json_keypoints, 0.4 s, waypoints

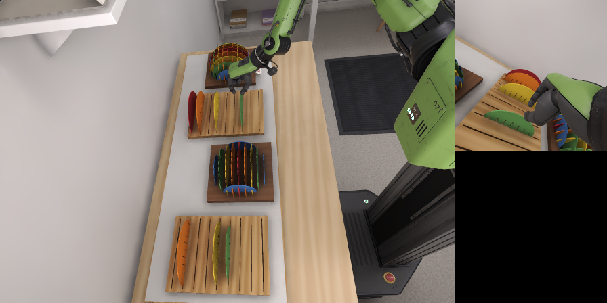R 507 -363 127, 16 1 -99, 98 -15 16, 5, tips 15 33 124, 16 61 125, 6 44 74, -10 40 66. Base. Camera 450 337 843, 12 -53 -84, -99 2 -15
{"arm": {"points": [487.6, -364.8, 245.9, 494.7, -361.3, 125.6, 518.9, -365.0, 129.4], "thumb": [15.1, 32.5, 124.0], "index": [15.7, 60.7, 125.3], "middle": [6.4, 43.9, 73.8], "ring": [-9.6, 40.2, 66.3]}, "base": [0.0, 0.0, 0.000]}

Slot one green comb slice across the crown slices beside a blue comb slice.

{"arm": {"points": [494.1, -365.5, 207.4, 489.0, -363.6, 86.9, 513.1, -367.7, 88.3], "thumb": [15.3, 32.6, 124.0], "index": [15.6, 60.7, 125.3], "middle": [6.4, 44.0, 73.7], "ring": [-9.6, 40.2, 66.4]}, "base": [0.0, 0.0, 0.001]}
